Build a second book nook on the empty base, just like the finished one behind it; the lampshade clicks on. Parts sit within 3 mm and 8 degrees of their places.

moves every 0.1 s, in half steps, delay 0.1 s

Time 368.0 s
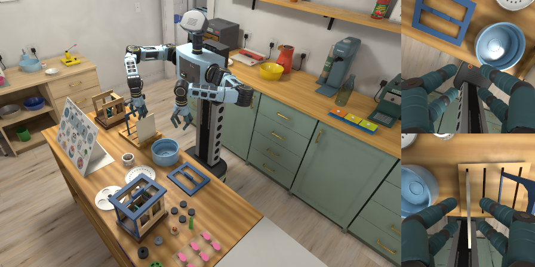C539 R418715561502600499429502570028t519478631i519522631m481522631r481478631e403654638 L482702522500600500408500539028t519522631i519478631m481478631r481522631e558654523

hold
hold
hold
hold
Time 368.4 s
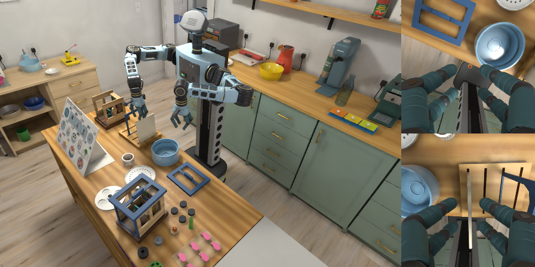C539 R418715561502600498429503570028t519478631i519522631m481522631r481478631e403654638 L482702522500600500408500539028t519522631i519478631m481478631r481522631e558655523

R498500504
hold
hold
hold
R500512507498498501500
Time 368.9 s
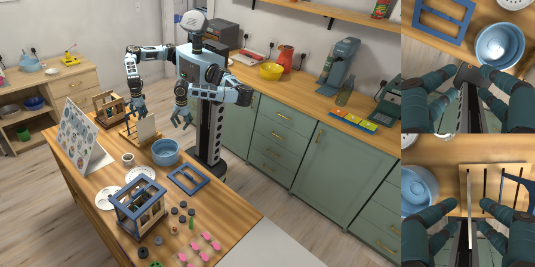C539 R418715561502600498429503570028t519478631i519522631m481522631r481478631e403654638 L482702522500600500408500539028t519522631i519478631m481478631r481522631e558655523

R501526509
R501538509497496499500
R502540506
R501534504
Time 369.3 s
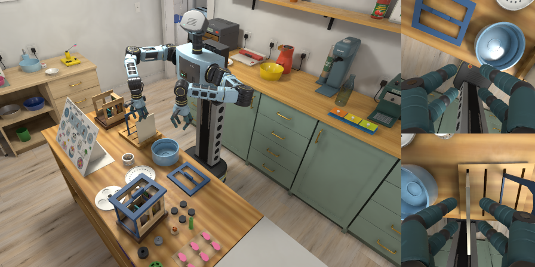C539 R418719562502600497428504569028t519478631i519522631m481522631r481478631e402655639 L482702522500600500408500539028t519522631i519478631m481478631r481522631e558655523

R501526504500500500500
hold
hold
hold
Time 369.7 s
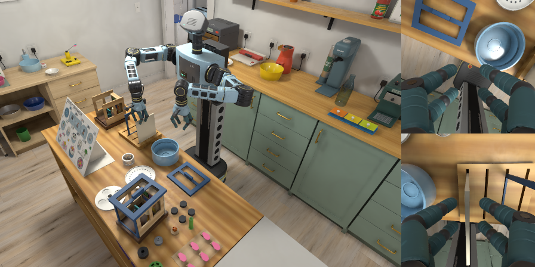C539 R418723562502600497427504569028t519478631i519522631m481522631r481478631e402658639 L482702522500600500408500539028t519522631i519478631m481478631r481522631e558655523

R499500503
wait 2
Rt500513500i500493501m500493501r500506502
hold
Rt500511500i500493501m500492500r500507501
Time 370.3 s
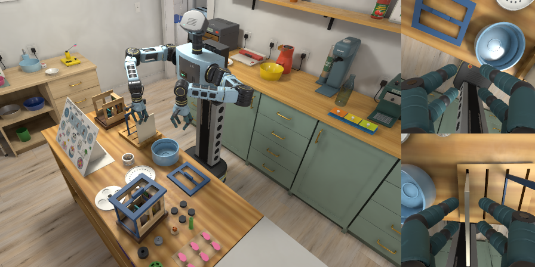C539 R418724562502600497428504569019t519484632i519520631m481519632r481480632e402658638 L482702522500600500408500539028t519522631i519478631m481478631r481522631e558655523

Ri500491499m500490499r500509499
Ri500490498m500491498r500509498
hold
Rt499502499m500492498
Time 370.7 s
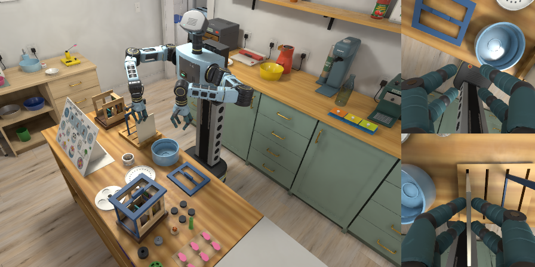C539 R418724562502600497427504569003t519490632i519510631m481510631r481490631e402658638 L482702522500600500408500539028t519522631i519478631m481478631r481522631e558655523

Rt499503498i500493498m500490496r500503499
Rt499505498i500490497m500488496r500505499
Rt499506497i500489496m500487494r500507498
Rt500508497i500489496m500487494r500509498
Rt500510496i500488495r500511497
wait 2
R501480502
R502462503
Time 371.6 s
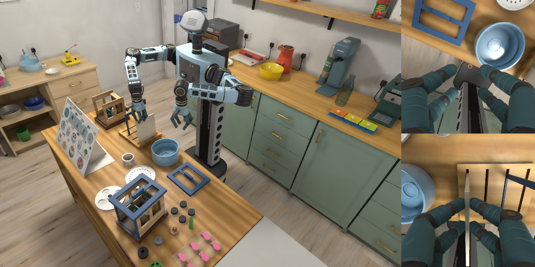C539 R418724562502600497427504569001t518490631i519508631m481507631r481490633e402658638 L482702522500600500408500539028t519522631i519478631m481478631r481522631e558655523

R501440504
R501424504500502500500
R500398507500504500500
R500376510502510499500e511442505
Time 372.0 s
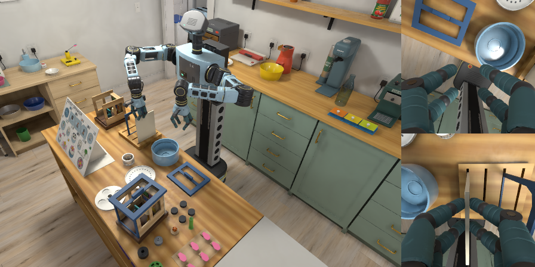C539 R418716562502600497428504569001t518491631i519508631m481507631r481490633e402654639 L482702522500600500408500539028t519522631i519478631m481478631r481522631e558655523

R497358517502516499500
R496350522503526501500
R494362533503536501500
R491382543503546501500
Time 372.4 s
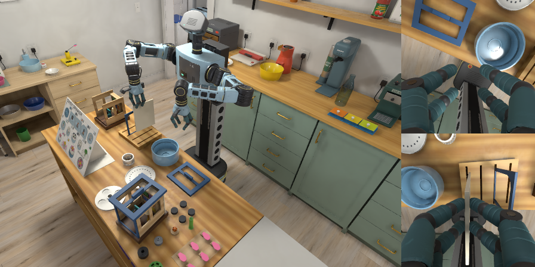C539 R418694564502600497433504575001t518491631i519508631m481507631r481490633e404644641 L482702522500600500408500539028t519522631i519478631m481478631r481522631e558654523

R486408551502552499500
R482428558503556498500
R476436572503562498500
R469436586504570499500
